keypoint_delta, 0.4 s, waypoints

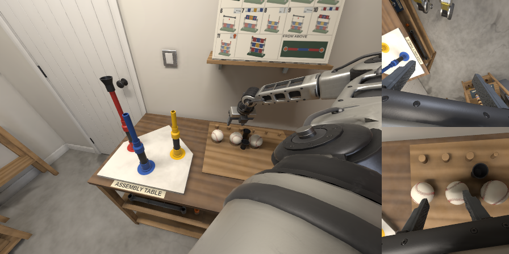R 241 426 537, 1 93 37, 100 0 -1, 65. L -302 17 -22, 0 100 0, -73 0 -68, 110. Base. Head -43 40. Camera 587, 0 64 77, 100 0 0

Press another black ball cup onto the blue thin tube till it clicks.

R603570562515505497512504469 L500500500 B500500500 E500500
